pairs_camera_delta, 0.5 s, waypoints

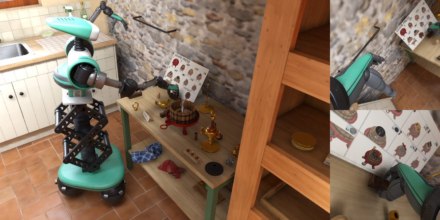R 76 -112 2223, 22 77 59, 88 -42 22, 25, tips 15 19 124, 15 75 125, 6 43 74, -10 40 66, -21 39 59. L -369 -644 2266, 0 84 54, -95 17 -26, 96, tips 15 12 123, 21 -106 124, 4 -106 125, -13 -107 122, -28 -104 102. Base. Camera 1889, -1 -84 -55

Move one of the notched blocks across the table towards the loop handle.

R: position x=+0 y=+0 z=+0 rotation rx=+0.1 ry=+0.0 rz=+0.0 grip=-9 thumb thumb_x=+0 thumb_y=+6 thumb_z=+0 index index_x=+0 index_y=-6 index_z=+0 middle middle_x=+0 middle_y=+0 middle_z=+1 ring ring_x=+0 ring_y=+0 ring_z=+0 little little_x=+0 little_y=+0 little_z=+0 | L: position x=+0 y=+0 z=+0 rotation rx=+0.1 ry=+0.1 rz=-0.1 | base forward=+0 left=-1 turn_left=+0.0
